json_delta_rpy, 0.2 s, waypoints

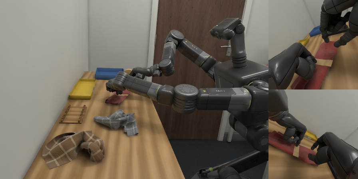R 615 -181 875, 47 -21 -86, 79 -34 52, 5, tips 15 32 124, 16 61 126, 7 43 74, -10 40 66, -21 39 59. L 691 -156 822, -7 -46 -88, -41 82 -40, 0, tips 21 -44 80, 17 -50 125, 6 -44 75, -10 -40 66, -22 -38 60. Base. Camera 710 983 1231, -9 -94 -32, -100 8 6

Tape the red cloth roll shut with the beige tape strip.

{"right": {"position": {"x": 3.6, "y": -24.6, "z": 7.6}, "rotation": {"roll": 3.0, "pitch": 7.3, "yaw": 2.2}, "thumb": {"thumb_x": -0.2, "thumb_y": -0.9, "thumb_z": 0.7}, "index": {"index_x": -0.6, "index_y": -0.1, "index_z": 0.0}, "middle": {"middle_x": -0.1, "middle_y": 0.0, "middle_z": -0.5}, "little": {"little_x": -0.6, "little_y": 0.1, "little_z": -0.4}}, "left": {"position": {"x": -0.3, "y": -0.2, "z": -2.6}, "rotation": {"roll": 0.7, "pitch": -0.1, "yaw": 0.1}, "thumb": {"thumb_x": 0.6, "thumb_y": -1.2, "thumb_z": 1.0}, "index": {"index_x": 0.0, "index_y": 1.0, "index_z": 0.0}, "middle": {"middle_x": 0.1, "middle_y": 0.7, "middle_z": 0.6}, "ring": {"ring_x": 0.0, "ring_y": -0.1, "ring_z": 0.5}, "little": {"little_x": 0.1, "little_y": 0.0, "little_z": -0.1}}, "base": {"forward": 0.6, "left": -0.8, "turn_left": 0.0}}
